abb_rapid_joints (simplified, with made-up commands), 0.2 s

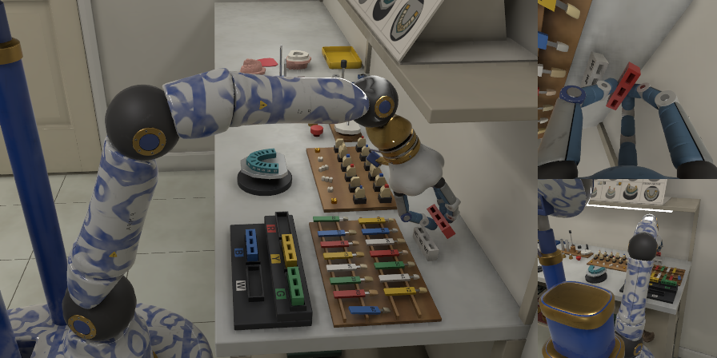R joints 19 13 35 88 -17 48 16, 621 74 58, 56 2 -83, 82 6 56, 9, tips 0 -23 147, 6 5 146, -6 5 147. Torso joints 198. Base. Camera 285 -687 596, 5 85 -52, 100 -6 0
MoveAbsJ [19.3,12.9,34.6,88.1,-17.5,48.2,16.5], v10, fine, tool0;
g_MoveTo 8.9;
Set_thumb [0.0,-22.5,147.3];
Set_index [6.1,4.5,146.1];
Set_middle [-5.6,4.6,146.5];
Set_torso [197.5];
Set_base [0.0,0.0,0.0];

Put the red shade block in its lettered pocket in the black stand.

MoveAbsJ [21.2,5.6,35.2,92.8,-11.8,53.1,14.2], v300, fine, tool0;
g_MoveTo 0.0;
Set_thumb [0.0,-10.4,142.5];
Set_index [-4.3,-2.7,138.8];
Set_middle [5.9,-3.7,139.1];
Set_base [0.1,0.0,0.0];
